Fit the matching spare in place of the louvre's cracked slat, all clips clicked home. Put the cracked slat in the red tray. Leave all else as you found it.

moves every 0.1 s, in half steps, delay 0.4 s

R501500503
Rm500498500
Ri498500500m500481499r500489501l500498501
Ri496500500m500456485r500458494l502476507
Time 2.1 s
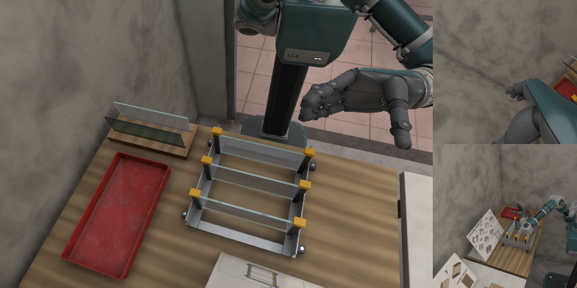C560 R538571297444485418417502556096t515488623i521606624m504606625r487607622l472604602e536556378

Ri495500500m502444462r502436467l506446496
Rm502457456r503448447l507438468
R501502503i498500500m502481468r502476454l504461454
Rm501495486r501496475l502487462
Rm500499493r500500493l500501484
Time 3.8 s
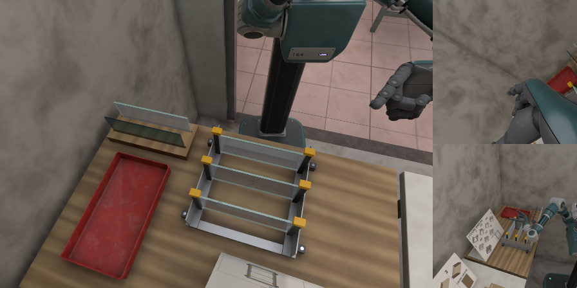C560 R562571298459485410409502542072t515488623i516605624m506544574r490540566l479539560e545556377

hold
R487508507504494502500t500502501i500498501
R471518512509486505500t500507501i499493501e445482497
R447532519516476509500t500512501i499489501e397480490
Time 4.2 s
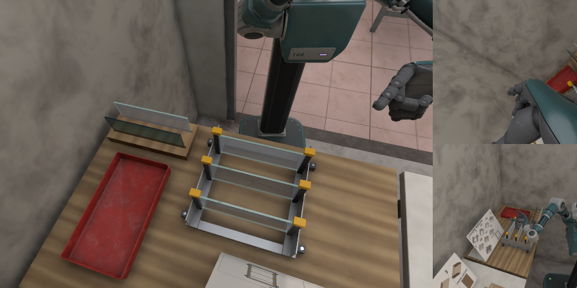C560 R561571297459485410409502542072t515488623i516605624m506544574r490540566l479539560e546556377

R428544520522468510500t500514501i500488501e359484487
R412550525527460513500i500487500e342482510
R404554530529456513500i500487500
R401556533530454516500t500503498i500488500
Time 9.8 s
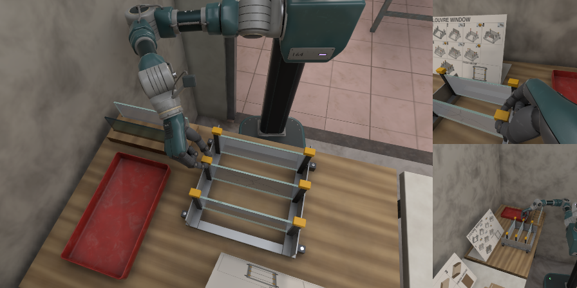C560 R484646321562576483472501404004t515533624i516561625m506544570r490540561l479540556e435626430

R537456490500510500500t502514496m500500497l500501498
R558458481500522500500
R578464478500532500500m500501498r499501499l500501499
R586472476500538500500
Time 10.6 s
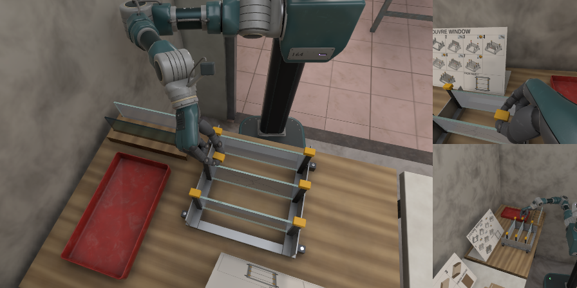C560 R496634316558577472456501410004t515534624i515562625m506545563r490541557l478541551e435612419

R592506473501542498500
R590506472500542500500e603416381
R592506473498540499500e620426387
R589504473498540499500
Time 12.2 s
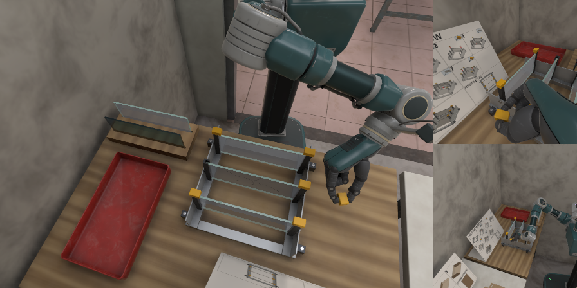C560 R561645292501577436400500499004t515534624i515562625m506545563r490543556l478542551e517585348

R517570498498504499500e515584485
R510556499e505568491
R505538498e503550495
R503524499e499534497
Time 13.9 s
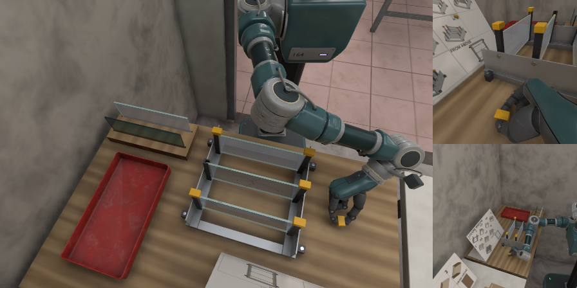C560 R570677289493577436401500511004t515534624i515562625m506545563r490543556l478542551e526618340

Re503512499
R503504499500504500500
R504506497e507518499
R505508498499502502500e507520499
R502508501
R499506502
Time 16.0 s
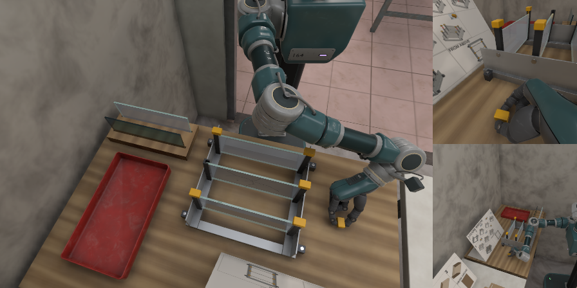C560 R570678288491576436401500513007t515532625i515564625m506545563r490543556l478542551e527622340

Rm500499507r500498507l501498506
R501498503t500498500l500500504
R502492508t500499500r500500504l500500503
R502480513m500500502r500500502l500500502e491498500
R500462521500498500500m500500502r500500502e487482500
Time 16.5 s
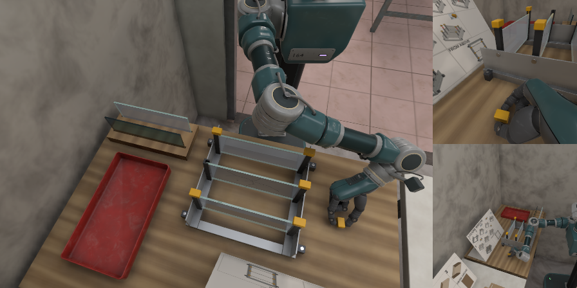C560 R570678288491576436401500513011t515529625i515566625m506544565r490542558l478541553e527622340

R495444522500492500500m500500502e475456500
R487422520500482500500i499500500m500500502r500500502l501500501e463414505
R477410517500472500500m500500502e450380516
R472398514500466500500m500500502r500499501e442358532
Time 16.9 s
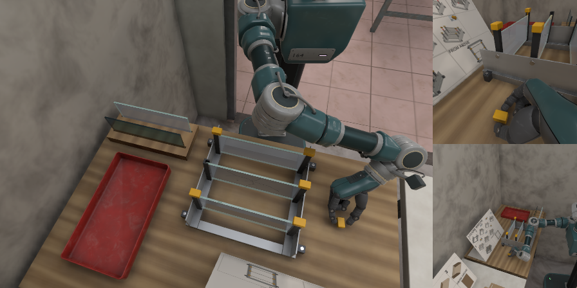C560 R571676289491576436401500513012t515528625i515566625m507543570r490541563l478540557e526622340

R467398514502462501500e435366544
R468406512502462501500e425400546
R468420512502462501500
R467438510502462501500
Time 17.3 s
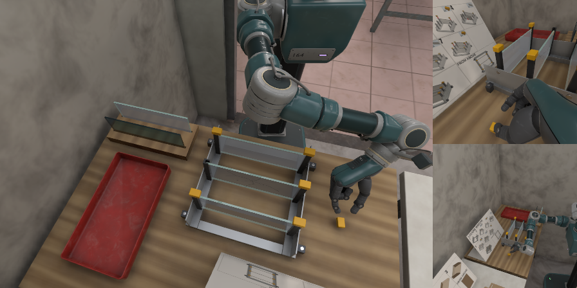C560 R568661293499576435400500501012t515528625i515566625m507543573r490541565l479540559e519606341

R467458510499462502500
R469474511499460502500
R469484511500460500500e409514533
R469490511500462500500e409524533
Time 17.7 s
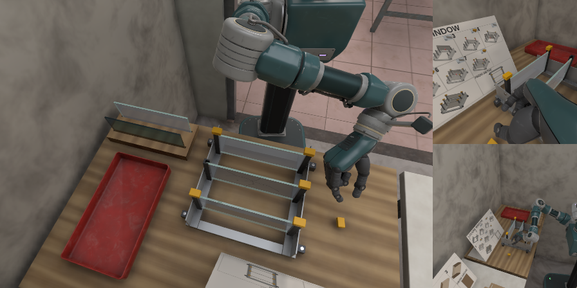C560 R562642295516577438403500474012t515528625i515566626m507543574r490540566l479540559e504584350

R468494508500462500500e414524538
R470496509500462500500
R470500509500462500500
R470504509500462500500
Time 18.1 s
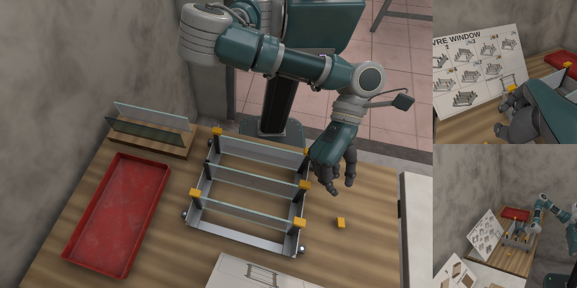C560 R555635298535577446416500446012t515528625i515566626m507543574r490540566l479540559e481584360

R470504509500462500500
R470504509500462500500
R472504510500462500500
R470504509500462500500
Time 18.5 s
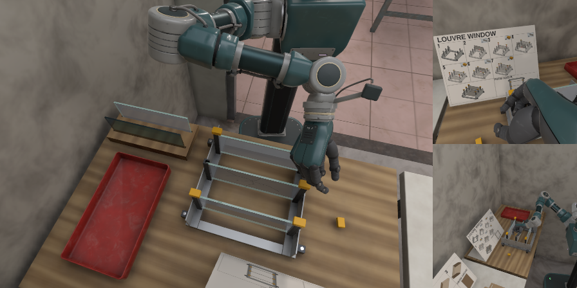C560 R550634300546577456431500427012t515528625i515566626m507543574r490540566l479540559e468588366

R470506509499466502500
R467516510499476502500
R471522512500486500500
R475522512e480514528
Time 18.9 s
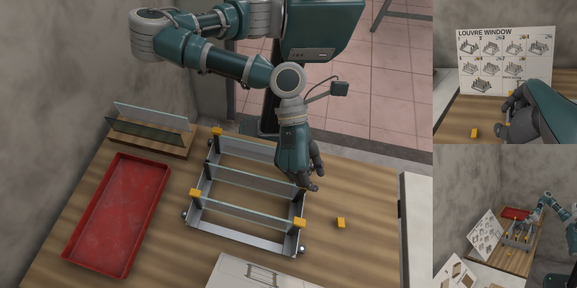C560 R544635302556577471454500411012t515528625i515566626m507543574r490540566l479540559e455595376

R486516509
R495508504
hold
hold
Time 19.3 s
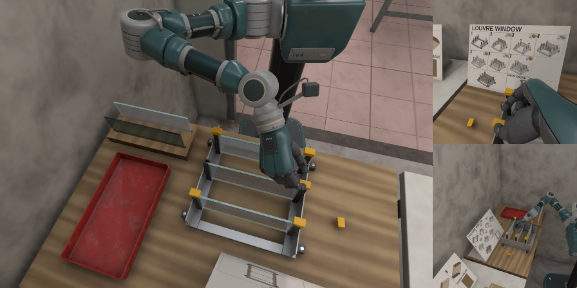C560 R537638304561577482471500404012t515528625i515566626m507543574r490540566l479540559e447601386

hold
hold
hold
R504502502
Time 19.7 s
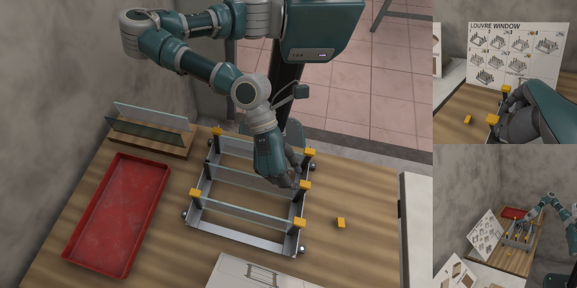C560 R536639305561577482471500404012t515528625i515566626m507543574r490540566l479540559e447602387

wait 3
R509508500
R514516499
R518524496
R521528495501502498500
R520524497
R515518497t500503500i500497500
R510510499t501506500i501494500
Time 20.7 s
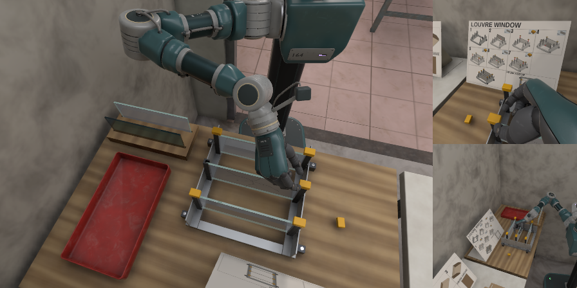C560 R537641304561577482471500404012t515528625i515566626m507543574r490540566l479540559e448602384

R507508499t500505500
Rt500505500i501494500
Rt500502499i500497499
Rt501508497i501492497m500500499r500500499l500500499
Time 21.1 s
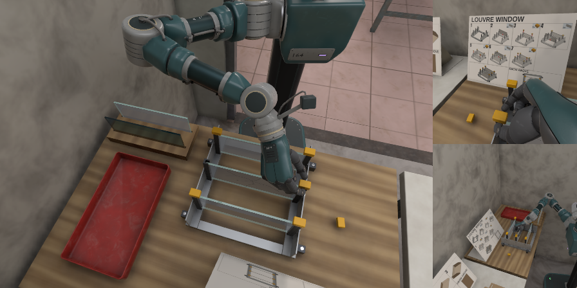C560 R540645303561577482471501404011t515528625i515566626m507543574r490540566l479540559e449603382

Rt501513495i502487495m500500497r500500497l500500497
Rt501515495i502486495
Rm500500497r500500497
Rt501514496m500500497r500500497l501501498
Rm500500497l501501498
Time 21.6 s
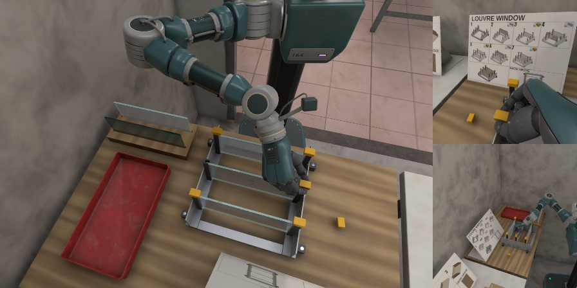C560 R541646303561577482471501404005t515532624i515561625m507543574r490540565l479540559e450603381

Rm500500497r500500497l501501498
R503494504m500500497r500500497l500500498
R503488504
R505474503m500500497r500501497l500500498
R510464503
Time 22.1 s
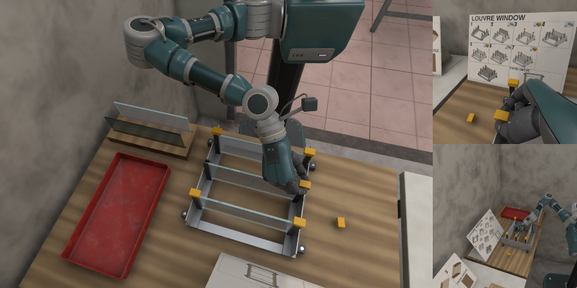C560 R541646303561577482471501404004t515533624i516560625m507544569r490540561l479540555e450603381

R520460504500510500500e515472490
R527462508500520500500m500501498r499501499l500501499e524464481
R534470509499528502500e534460471
R534480509500534500500
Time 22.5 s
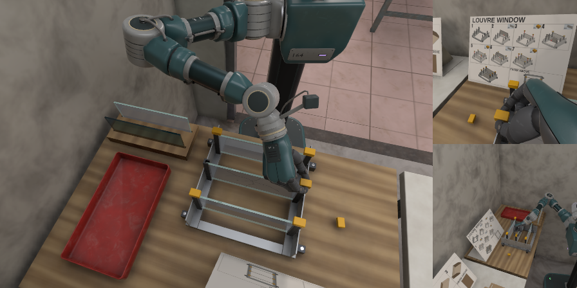C560 R541643303561577482471501404004t515533624i515561625m507544566r490540558l479541552e450601381

R535488510500538500500r500502499
R535494510500540500500
R535500510500540500500
R535502507500540500500
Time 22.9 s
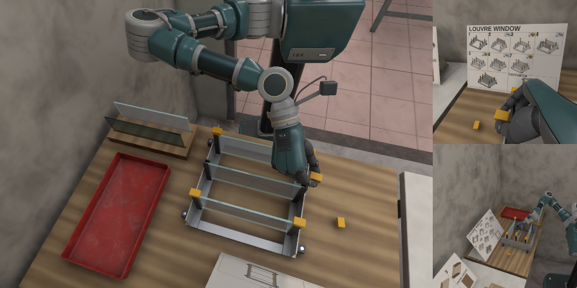C560 R545636304558577475459501409005t515533624i515561625m507545564r490541556l478541551e454596377

R535504507500538500500
R536504508502538501500e588466459
R536504508502540501500
R536504508499540502500
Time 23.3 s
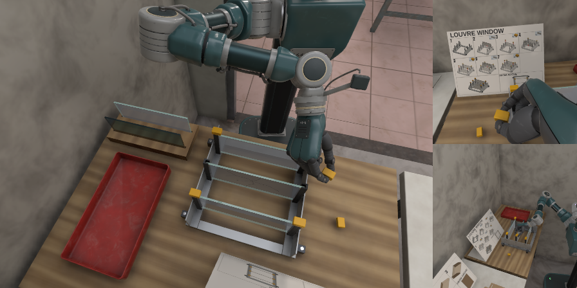C560 R552634305548577457433501426005t515533624i515561625m507545563r490543556l478542551e470587365

R536514508500538500500
R536526508502538501500e594488473
R535546507502540501500e601488477
R535562507499540502500e600508475
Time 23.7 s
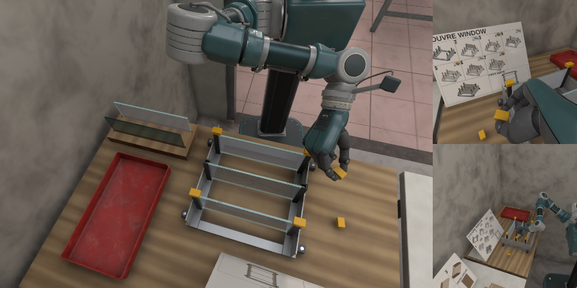C560 R559634306534577446415501448005t515533624i515561625m507545563r490543556l478542551e488582357

R533580506500538500500e591542465
R533590506500538500500e583568461
R534592505500538500500e575594459
R533590506500534500500e561614463
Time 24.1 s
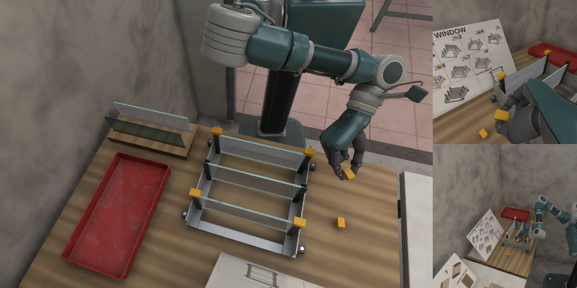C560 R565641306517577439404500473005t515533624i515561625m507545563r490543556l478542551e508581351

R527582505500526500500e546602475
R519572503500518500500e534574487
R514560503498510499500e526550494
R510550503e514540496
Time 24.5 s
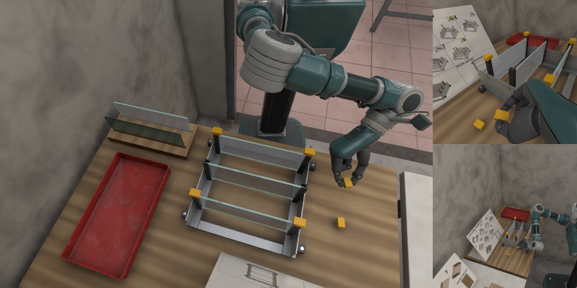C560 R570656307502577436400500497005t515533624i515561625m507545563r490543556l478542551e521593345

R505536503500500500500e508528498
R502522501e501518498
R501510503
hold
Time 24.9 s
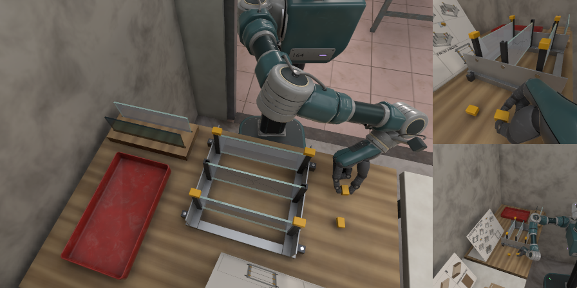C560 R575672308492577437401500512005t515533624i515561625m507545563r490543556l478542551e529610341

hold
Rt502513496
hold
hold
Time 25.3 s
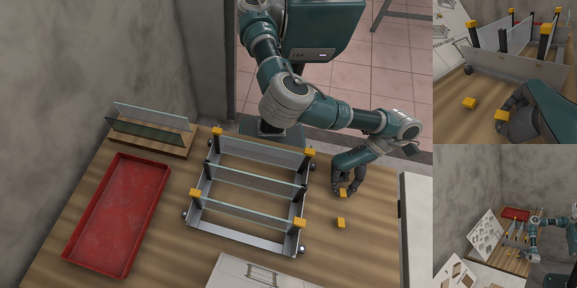C560 R575677308492577437401500512005t515533624i515561625m507545563r490543556l478542551e530615341

R499502502
hold
hold
hold
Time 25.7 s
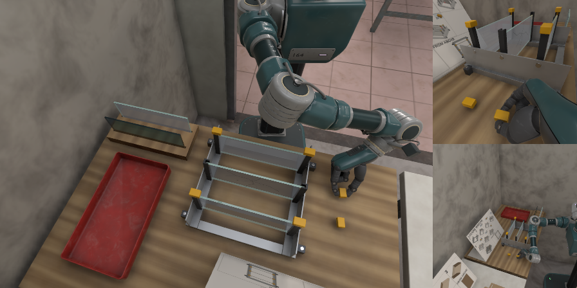C560 R575677308492577437401500512005t515533624i516560625m507545563r490543556l478542551e530615341

R501502503500502500500
R502504501500504500500
R502506501500504500500
R502508501498504499500
R502508501
R502508501
R501506503
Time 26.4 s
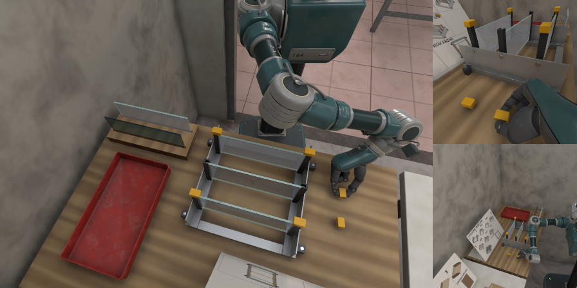C560 R575677308491577437401500514005t515533624i516560625m507545563r490543556l478542551e531615341

R501500503
hold
hold
hold
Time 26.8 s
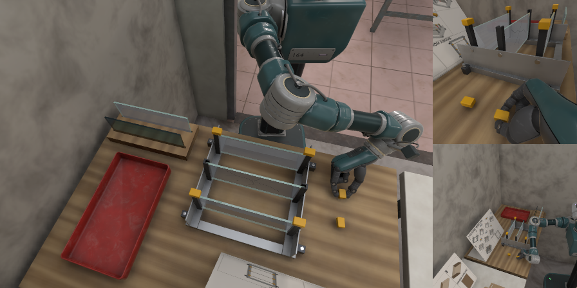C560 R575678308491577437401500515005t516533624i516560625m507545563r490543556l478542551e531616341

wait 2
Rt501508498i501492498
Rt500501500i500499500
Rt500499500i500501500
Rt500498500i500501500
Rt500498500i500502500
Rt500498500i500502500
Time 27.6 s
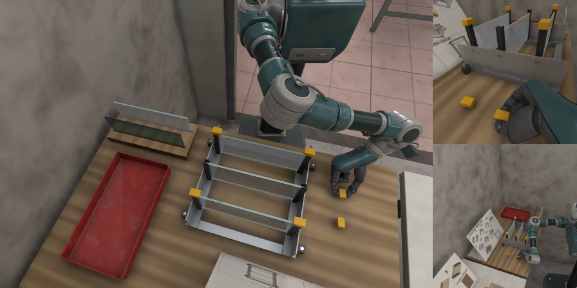C560 R575678308491577437401500515005t516533624i515561625m507545563r490543556l478542551e531616341

hold
Ri500502500m500499503r500499502l500499502
Rt500499500m500500504r500498506l500499503
Rm500497506r500499505l501497504
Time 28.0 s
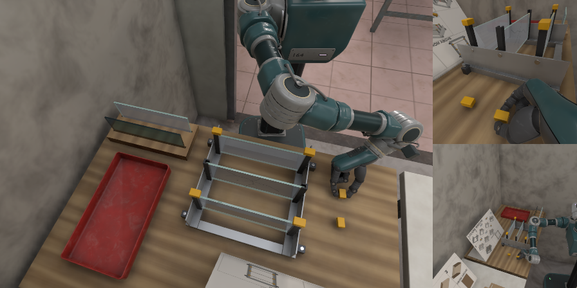C560 R575678308491577437401500515009t515530624i515563626m507545563r490543556l478542551e531616341

R501498503t500498500i500501500m499500507r500499503l501499505
R501492507r500498504l500500503e502490501
R501482512l500500503e505474503
R501470519m500500502r500499503e504462505
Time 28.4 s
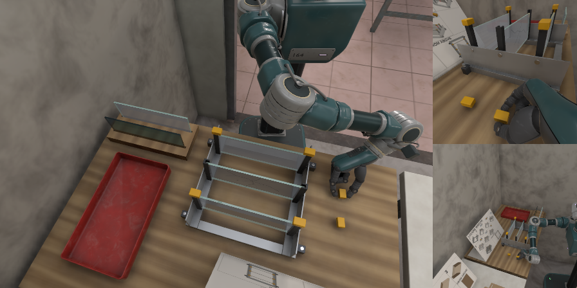C560 R575678308491577437401500515011t515529624i515565626m507544566r490541559l478541553e531616341

R504454522m500500502r500500502l500500502e507448508
R504436522e505436512
R502430517r500501501l501500501e501432514
R501440512r500501501e500444513
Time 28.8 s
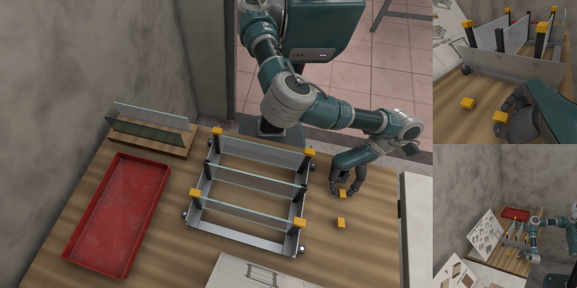C560 R575675309491577437401500515013t515527624i516566626m506544572r490539564l478539558e532611341

R501462507e503464511
hold
R501496503
hold
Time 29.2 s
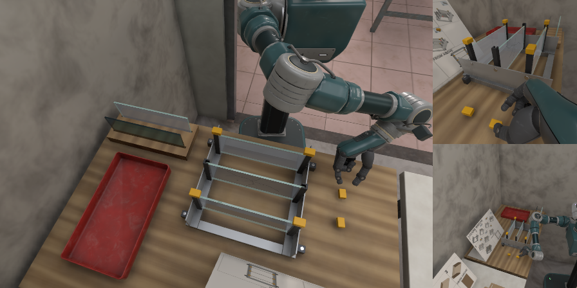C560 R576664313491577436401500515013t515527624i516566626m506544574r490540565l478540559e532601343

hold
Rt500499500i499502500m500500501
Rt499492502i500510502m500500510r500499504l500499501
Rt499478502i500522502m499508530r499499521l501496510
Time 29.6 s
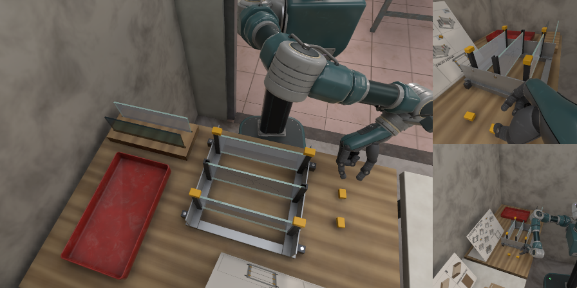C560 R576659313491577437401500515013t515527624i516566626m506544574r490540566l479539559e532597345

Rt500470500i502531499m497536546r497522548l499506535
Rt501469497i502528497m497559540r496556551l495537547
Ri502519496m499553521r498560533l490564532
Ri504508498m500528505r500542509l493554511
Rt500496499m501512499r501518499l497534494
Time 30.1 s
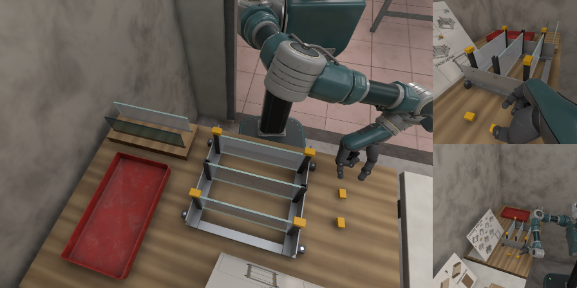C560 R576659313491577437401500515026t514519626i515577628m506543586r490538572l479538562e532597345

Rr500510499l501512495
R502502501r500507499l501506497
R502500501t500507501i501494501m500497500r500499499l501501500
R497490501t500512501i500488501m500491500r500491500l500496502
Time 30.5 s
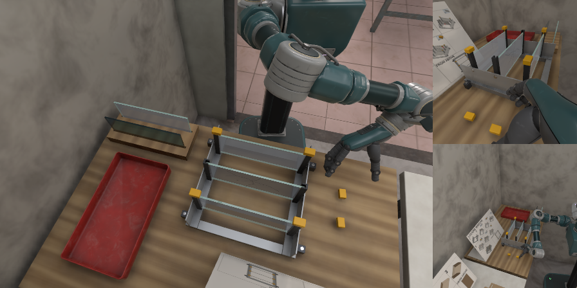C560 R576659313491577437401500515096t515489623i519605624m504602626r487598623l471595606e532597345

R495476502500496500500t500513501i500485501m500487500r500488500l500492504
R487452502500492500500t500513500i500487500m500487500r500488500l500491504
R483430502500490500500t500513500i500488500m500487500r500488500l500490503
R478416502500488500500t500513500i500488500m500488500r500488500l500488502e461438522
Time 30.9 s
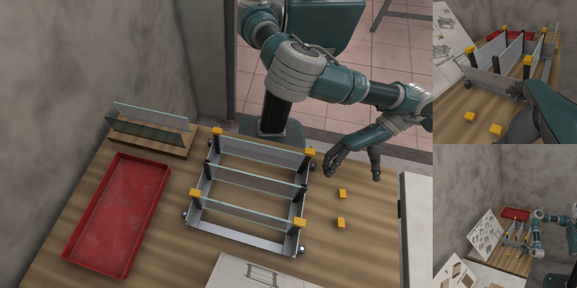C560 R576659313491577437401500515096t515491624i521602625m504604625r487603622l472604603e532596345

R476416503500486500500t500514500i500488500m500488500r500488500l500489500e457424534
R465432502500478500500t500512500i500488500m500488500r500488500e443430535
R453454502499470502500t500510500i500488500m500488500r500488500l499493499e419456527
R441476500499464502500t500509500i500495500m500488500r500488500l499490500
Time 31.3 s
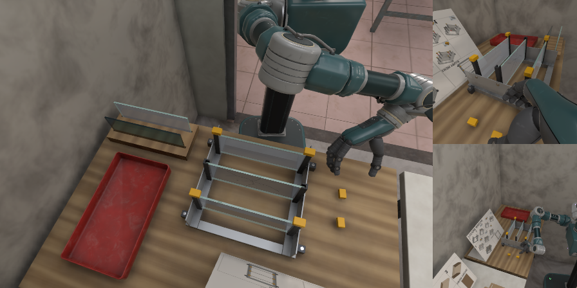C560 R574650313494577437401500510067t515506624i521586625m504590625r488590622l473590609e527590346

R436492500500462500500t500502500i500495500m500495500r500495500l500495500
R436500500500462500500t500503500m500495500r500496500l500495500
R436502500500460500500t500500499i500499500m499500500
R436500500499460502500t500506499i500497499m500498500l500497500
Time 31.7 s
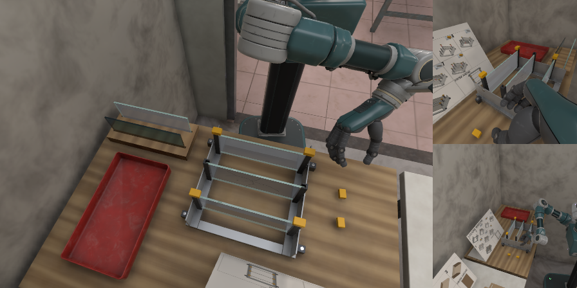C560 R566635313505577436400500492034t515522624i521570625m504573625r487573622l472576609e510577354

R436502500499460502500t500502500i500499500
R438502501500462500500t500503500i500497500
R438502501500462500500t500499500i500501500
R436502500497460501500t500502500i500499500m500499500
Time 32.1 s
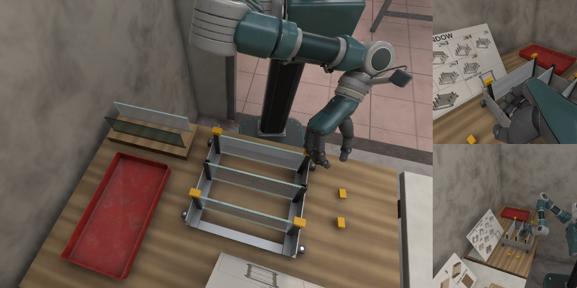C560 R553634313523577441407501464027t515525624i521567625m504568625r488567622l472570609e485578361

R437502498497460501500t500499500i500502500
R437502498500460500500e406556595
R437502498500460500500i500501500e423556597
R437502498500462500500m500501500
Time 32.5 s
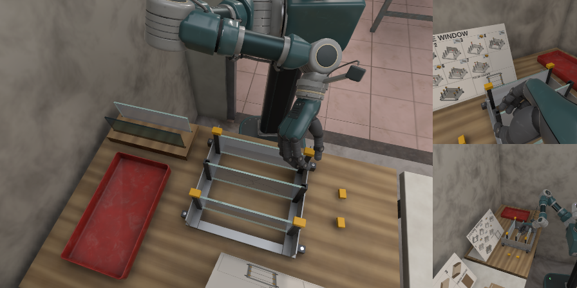C560 R542635313537577448418500442023t515528624i521565625m504567625r488567622l472569609e467584370

R437502498499462502500
R440502497499462502500
R445506497499464502500
R449512497498472499500
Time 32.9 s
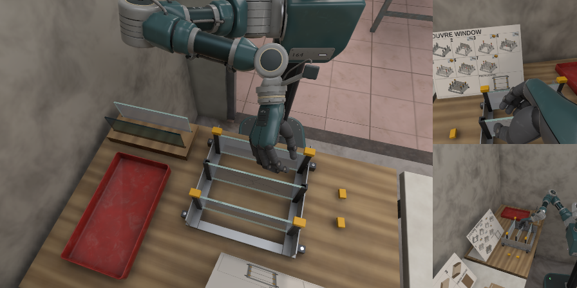C560 R529635313551577461438500421024t515527624i521566625m504566625r488567622l472569609e447595389

R455520499498482499500
R463528501499490502500
R472530501
R481526501
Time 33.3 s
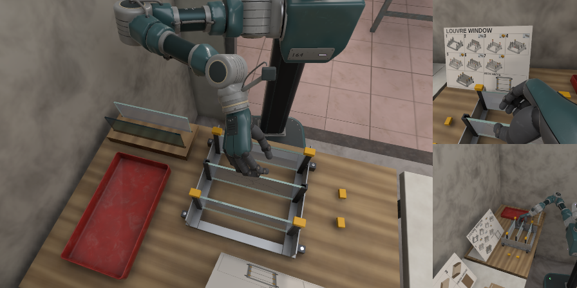C560 R517636313559577476462500408024t515527624i521566625m504567625r488567622l472569609e439606405

R487518502
R495510502
hold
hold
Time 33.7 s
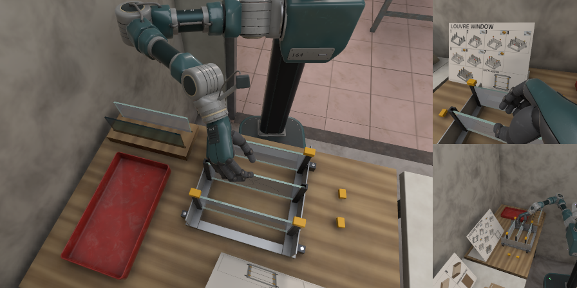C560 R509640313561577481470500404024t515527624i521566625m504567625r488567622l472569609e436612411

hold
hold
hold
R504500500
